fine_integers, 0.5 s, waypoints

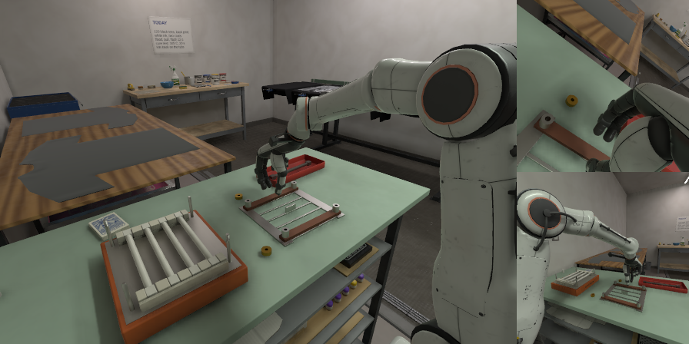R 661 -140 52, -3 0 -100, 100 0 -3, 38, tips 21 36 177, 34 96 178, 9 97 178, -14 57 94, -30 55 85. Base. Camera 57 355 468, 73 -53 -42, -60 -80 -2
66095,-13993,5222,-22052,-22096,244,3846,2129,3644,17656,3350,9589,17801,921,9652,17768,-1393,5665,9416,-3008,5530,8460,0,0,0

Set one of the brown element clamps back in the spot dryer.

65862,-14023,1813,-21953,-22198,251,3885,2143,3648,17657,3349,9593,17799,895,9676,17763,-1400,5674,9368,-2974,5525,8450,-4,7,-2
